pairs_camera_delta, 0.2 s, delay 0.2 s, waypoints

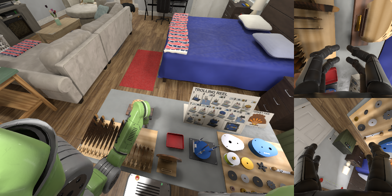R 773 406 378, 64 49 59, -50 -32 81, 126, tips 18 -74 147, 18 74 147, -18 74 147, -18 -74 147. L -12 153 764, 6 39 92, 21 -90 37, 17, tips 18 16 146, 18 -16 147, -18 -16 146, -18 16 147. Base. Head 12 52. Camera 826, 0 -62 -79

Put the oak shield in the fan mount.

R: position x=-1 y=+0 z=+0 thumb thumb_x=+0 thumb_y=+0 thumb_z=+0 index index_x=+0 index_y=+0 index_z=+0 middle middle_x=+0 middle_y=+0 middle_z=+0 ring ring_x=+0 ring_y=+0 ring_z=+0 | L: position x=+35 y=+25 z=-39 rotation rx=-3.5 ry=-0.4 rz=+0.4 grip=+3 thumb thumb_x=+0 thumb_y=+1 thumb_z=+0 index index_x=+0 index_y=-2 index_z=+0 middle middle_x=+0 middle_y=-2 middle_z=+0 ring ring_x=+0 ring_y=+2 ring_z=+0 | base forward=+0 left=+0 turn_left=+0.0 | head pan=-0.1 tilt=+0.0
